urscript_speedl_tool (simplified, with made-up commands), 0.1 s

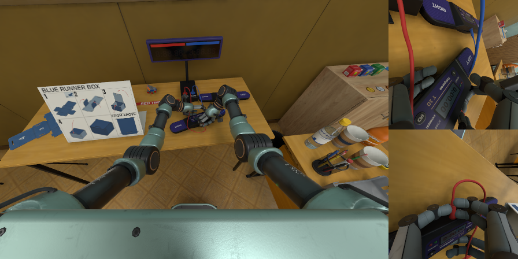R 51 627 462, -48 85 -22, -75 -53 -40, 2, tips 0 -11 129, 12 8 130, -12 9 131. L 38 601 555, 74 59 32, 67 -68 -30, 61, tips 0 39 137, 12 -37 138, -12 -43 138. Base. Head 0 55. Camera 650, 0 82 57, 100 0 0

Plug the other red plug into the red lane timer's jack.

right: speedl(in_tool([0.051, 0.004, 0.008, 0.00, 0.00, 0.00]), a=5)
right: rq_move(255)
right: set_thumb([0.000, 0.000, 0.000])
right: set_index([0.000, 0.000, 0.000])
right: set_middle([0.000, 0.000, 0.000])
left: speedl(in_tool([0.011, -0.001, -0.002, 0.00, 0.00, 0.00]), a=5)
left: rq_move(155)
left: set_thumb([0.000, 0.000, 0.000])
left: set_index([0.000, 0.000, 0.000])
left: set_middle([0.000, 0.015, -0.005])
set_base([0.000, 0.000, 0.00])
set_head([0.00, 0.00])
